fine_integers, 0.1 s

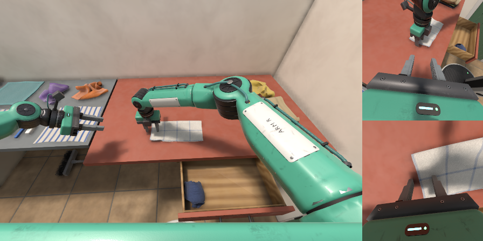R 611 154 837, 0 -5 -100, 1 -100 5, 46. L 519 332 993, 32 -76 -57, -92 -39 0, 41. Base. Head 0 48. Camera 134 3 1444, 67 0 -75, 0 -100 0
61117,15353,83735,30873,189,-79,4578,51894,33204,99254,20026,-13314,10482,4079,0,0,0,-15,8388

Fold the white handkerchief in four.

61124,15356,83318,30881,192,-46,4578,51899,33229,99275,20038,-13310,10504,4079,-2,-1,-4,-27,8387
